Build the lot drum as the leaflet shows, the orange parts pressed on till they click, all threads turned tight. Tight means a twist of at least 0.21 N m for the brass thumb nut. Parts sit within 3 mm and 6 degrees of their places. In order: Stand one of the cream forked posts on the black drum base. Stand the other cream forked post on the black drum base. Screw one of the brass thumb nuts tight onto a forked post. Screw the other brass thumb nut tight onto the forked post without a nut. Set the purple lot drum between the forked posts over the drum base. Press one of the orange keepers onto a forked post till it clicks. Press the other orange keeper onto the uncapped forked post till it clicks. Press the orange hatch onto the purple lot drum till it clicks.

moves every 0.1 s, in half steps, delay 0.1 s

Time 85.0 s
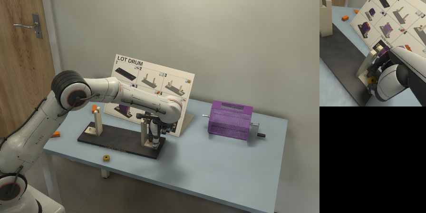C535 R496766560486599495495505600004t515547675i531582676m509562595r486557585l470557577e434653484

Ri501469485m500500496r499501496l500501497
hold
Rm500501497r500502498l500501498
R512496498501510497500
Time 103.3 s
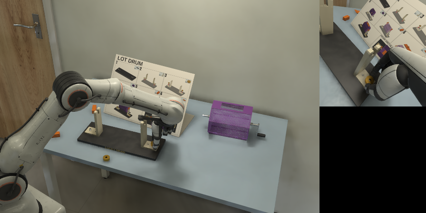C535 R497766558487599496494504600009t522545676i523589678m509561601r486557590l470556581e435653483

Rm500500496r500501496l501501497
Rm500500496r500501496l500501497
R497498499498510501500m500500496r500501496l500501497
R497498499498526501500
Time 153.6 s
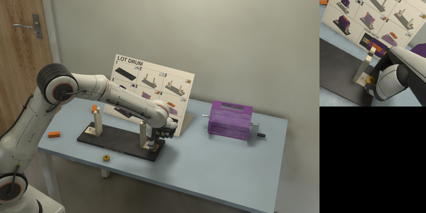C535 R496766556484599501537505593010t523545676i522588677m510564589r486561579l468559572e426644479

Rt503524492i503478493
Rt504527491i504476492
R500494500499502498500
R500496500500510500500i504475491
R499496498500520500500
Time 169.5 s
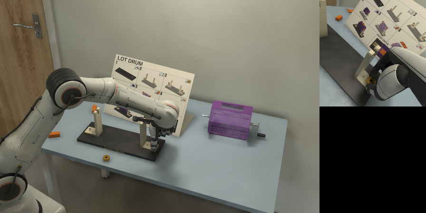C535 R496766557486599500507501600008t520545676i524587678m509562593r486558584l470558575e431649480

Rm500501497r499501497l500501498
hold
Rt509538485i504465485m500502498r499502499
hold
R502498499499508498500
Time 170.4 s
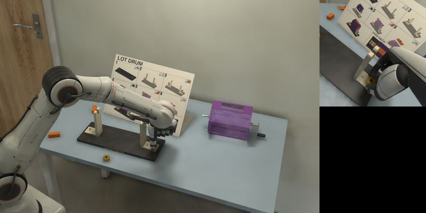C535 R496766556486599501517501599008t519545676i526587678m509564589r486561580l469559573e429647479

hold
R500498500500508500500t512538485
R500498500500516500500
hold
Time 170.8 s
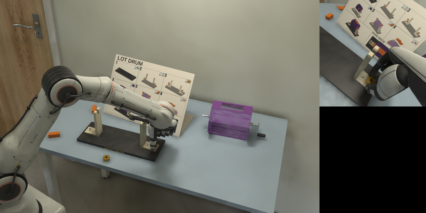C535 R496766556487599501519501598008t519545676i526587678m509564589r486561579l469559573e429646479

Rt513539485
hold
Rt515539484
R500498500500504500500
R500498500500510500500
R499498498502514499500
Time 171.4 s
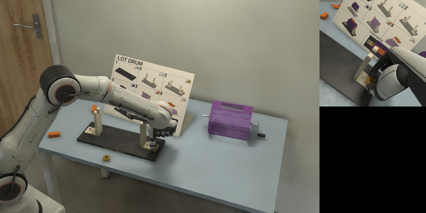C535 R496766556486599502524501597008t518545676i526587678m509564589r486561579l469559573e428646479

R499498498502510499500t516539484
R500498500500506500500
hold
Rt517539484
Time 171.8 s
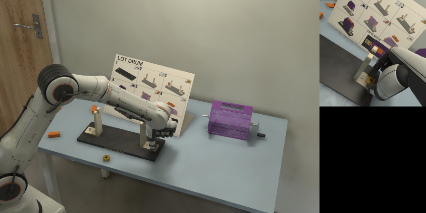C535 R496766556487599503529501596008t519546676i526587678m509564589r486561579l469559573e427645478

hold
R500498500500512500500
R500498500500520500500t518539484
R500498500501516497500
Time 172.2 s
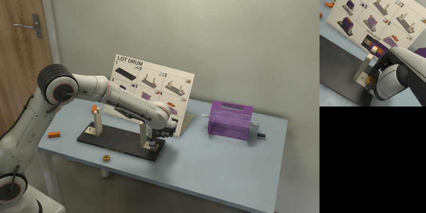C535 R496766556486599503532501595008t519545676i526587678m509564589r486561579l469559573e426644478

hold
R498498501
hold
Rt514531489i501471488
R498496501t505511497i499491497
R498492501t500499500i500501500
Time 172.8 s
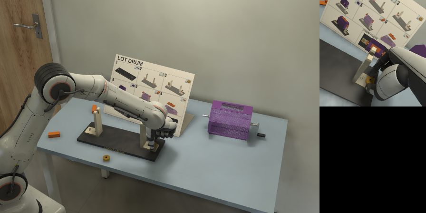C535 R496766556488599504537501593009t520545676i526587678m509564589r486561579l469559573e425643478

Ri501501500
Rt501499500i501502500
Rt501499500i500502500
Rt502494500i500506500m500499503r500499502l500499502
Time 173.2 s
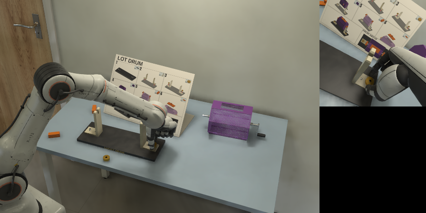C535 R496765557488599504538501592013t519542677i527589678m509564589r486561579l469559573e424643478

Rt502490500i498510500m500499508r500500505l500499504
Ri497508500m500499508r500497508l500498504
Rt500496500i496504500m500500509r500499504l501498508
R499490498t500498500i497503500m500500508r500496506l501498506
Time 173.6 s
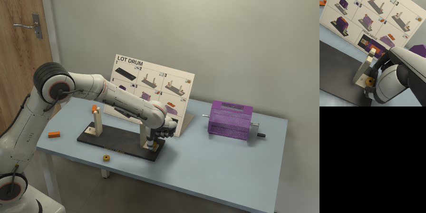C535 R496765557488599504538501592026t521533677i525598678m509563596r486560584l469558576e424643478

R499466498t500496500i498505500m500499507r500498507l500501504
R499434498501504502500i499505500l501500503
R498404496501514502500m499500502r500500503
R493390495499526503500r500500501
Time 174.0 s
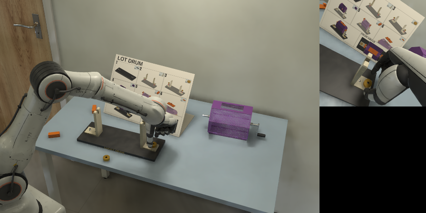C535 R496758557487599505540501592031t521530677i522603678m509562604r486557593l469557582e421641476

R480394488500538504500m500500501l500499501
R469410480502544504500
R456436471502546504500
R445462468501544502500
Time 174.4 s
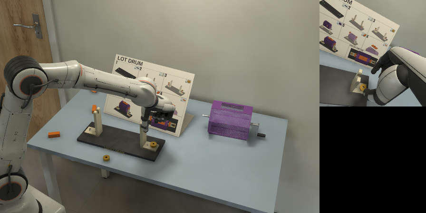C535 R492737554487599510562500579033t521529677i522604678m509562605r486557594l469555584e406632468

R442486467501540502500
R447498469501538502500
R453508471499536503500
R456512473499532503500
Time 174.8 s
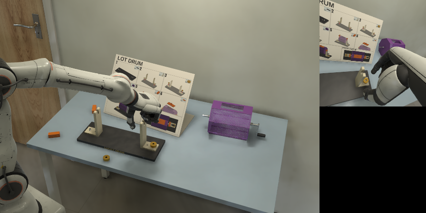C535 R481732548489598516583500555033t521529677i522604678m509562605r486557594l469555584e389628458

R457514475501530502500
R459514479501528502500
R460514480501528502500
R459516479501530502500
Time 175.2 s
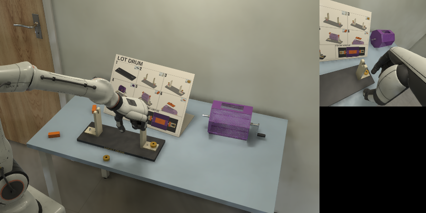C535 R473734543492598520594500534033t521529677i522604678m509562605r486557594l469555584e380627451

R458518479501530502500
R453520480500532500500
R449524480500536500500
R443532487503540501500
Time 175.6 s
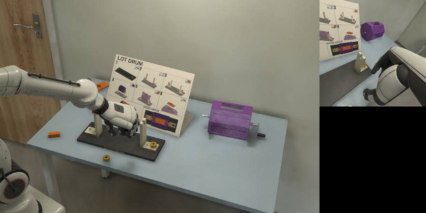C535 R464738538497597524599501512033t521529677i522604678m509562605r486557594l469555584e376627445

R439544496503542501500
R439552505503542501500
R441570513503542501500
R451582519502538499500
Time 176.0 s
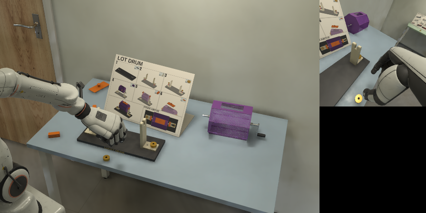C535 R452746537505596527598500480033t521529677i522604678m509562605r486557594l469555584e378627446

R469578514501526502500
R488558507501514502500
R497530499
hold
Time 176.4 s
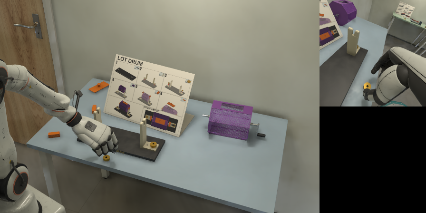C535 R445761540512596526592500460033t521529677i522604678m509562605r486557594l469555584e384628463

hold
hold
R501514497499500503500t501503500i500497500
R502528495t501505500i500495500
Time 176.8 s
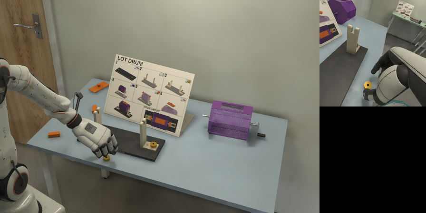C535 R445762540511596526592500460033t521529677i522604678m509562605r486557594l469555584e384628464

R502536495498500501500t500505500
R500536496t500504500i500495500
R499532498t500504500i500495500
R499522498t500504500i500495500
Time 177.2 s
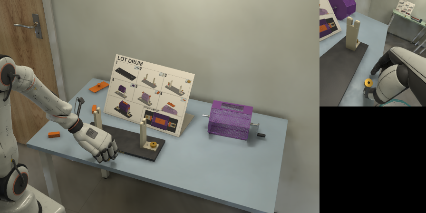C535 R445770539510596525592501460025t521534677i522600678m509562605r486557594l469555584e386629470

R501510497t500504500i500495500
Rt500504500i500495500
Rt500504500i500495500
R500500500t500504500i500495500
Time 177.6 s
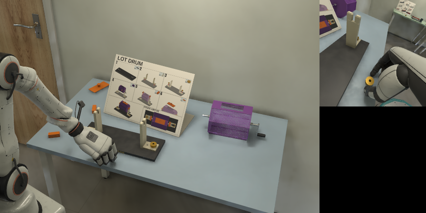C535 R445773539510596525592501460018t522538677i522594678m509562605r486557594l469555584e387630473

Rt500505500i500495500
Ri500494500
Rt500501500i500498500
Rt500504498i501495498m500500499r500501499l501500499
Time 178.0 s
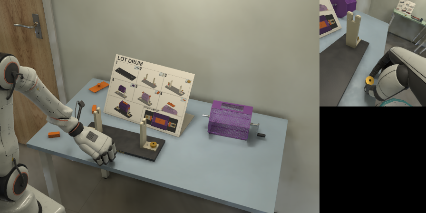C535 R445773539510596525592501460013t522541677i522589679m509562605r486557594l469555584e387630473

Rt500508498i501492497m500500495r500500496l501501496
Rt500511497i501490497
Rt500509498i500493498m500500495r500500496l501501496
Ri501493498m500500495r500500496l501501497
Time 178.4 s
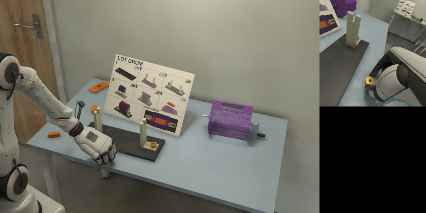C535 R445773539510596525592501460011t522542676i522587678m509562602r486557590l470556581e387630473

Rr500500496l501501497
R501500497m500500496r500501496l500501497
Rm500500496r500501496l500501497
hold
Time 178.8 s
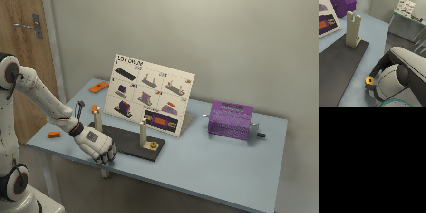C535 R445773539510596525592501460011t521542676i522587678m509562597r486557586l470557577e387630473

R502500499m500500496r499501496l500501497
Rm500500496l500501497
R495492496
R485476492500504500500t502509498i501492498m500501497r500502498
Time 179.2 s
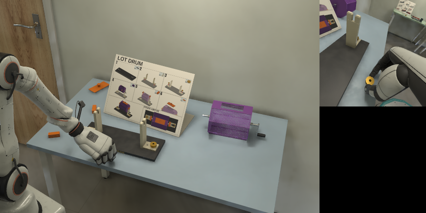C535 R445773539510596525592501460011t521542676i522587678m510562592r486558581l469559574e387630473

R460464485500516500500m500502498
R430464474500534500500i501493498r500502499
R405470478500552500500i501491498r499502499
R390474497500570500500t501510498
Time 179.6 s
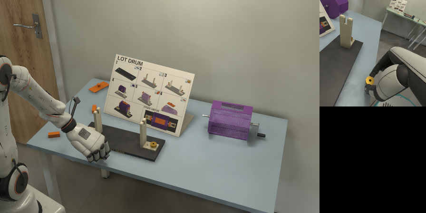C535 R437767536514596524586501448012t522542676i522588678m510564589r486560580l469559573e384628467

R407480533499578503500
R443486571498576505500t501509498i501490497
R478492591498570505500
R496492599500570504500
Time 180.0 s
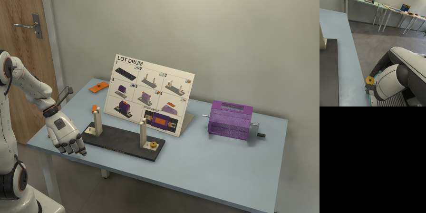C535 R419762541525596514547501412012t521543676i522588678m510564588r485561579l469559572e381633483

R506494596500566504500
R508494597502562504500
R510496592503554501500
R510496592503550501500
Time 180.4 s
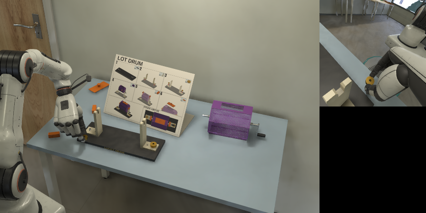C535 R418760561527596499499500400012t521543676i522587678m510564588r485561579l469559572e387647507

R510498579503540501500
R509502568504528500500
R507508548504516500500
R506514533
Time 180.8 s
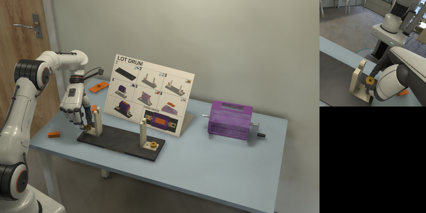C535 R420759578525596491469499405012t521543676i522587678m510564588r485561579l469559572e393663522

R505512518502502499500
hold
hold
R501498497
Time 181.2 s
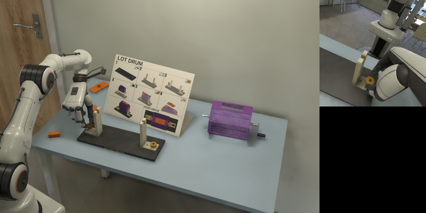C535 R420762583525596490465500406012t521543676i522587678m510564588r485561579l469559572e394669526

hold
R500502500502500499500
R500504500
R500508500
